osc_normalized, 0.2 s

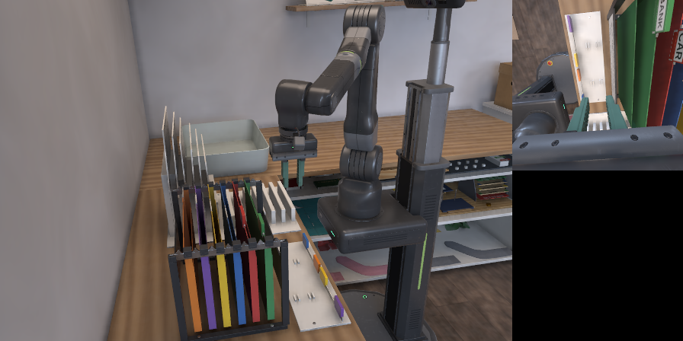R 356 252 315, 0 -7 -100, 100 -1 1, 26. Base. Camera 592 1194 766, -14 -91 -40, -98 17 -5

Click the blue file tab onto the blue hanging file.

[-0.199, -0.148, -0.127, 0.009, 0.000, 0.001, 0.53, 0.000, 0.000, 0.000]
